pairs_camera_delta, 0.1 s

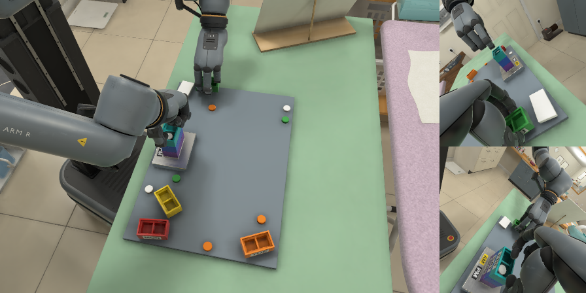R -104 -33 699, 7 59 80, 29 -78 55, 15, tips 17 25 107, 26 68 109, 6 44 75, -13 40 66. L -35 -165 867, 2 55 83, 13 -83 55, 28, tips 16 -24 123, 25 -68 125, 6 -68 124, -13 -40 60. Base. Camera 674, -2 -55 -83

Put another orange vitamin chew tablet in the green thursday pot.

R: position x=+8 y=+11 z=-27 rotation rx=+0.1 ry=+4.2 rz=+4.4 grip=+1 thumb thumb_x=+0 thumb_y=+0 thumb_z=+0 index index_x=+0 index_y=+0 index_z=+0 middle middle_x=+0 middle_y=+0 middle_z=+0 ring ring_x=+0 ring_y=+0 ring_z=+0 | L: position x=-6 y=-1 z=-22 rotation rx=-0.1 ry=-2.5 rz=-3.7 grip=-15 thumb thumb_x=+5 thumb_y=-37 thumb_z=-15 index index_x=-2 index_y=+19 index_z=-6 middle middle_x=+0 middle_y=+19 middle_z=-8 ring ring_x=+0 ring_y=+0 ring_z=-2 | base forward=+0 left=+0 turn_left=+0.0
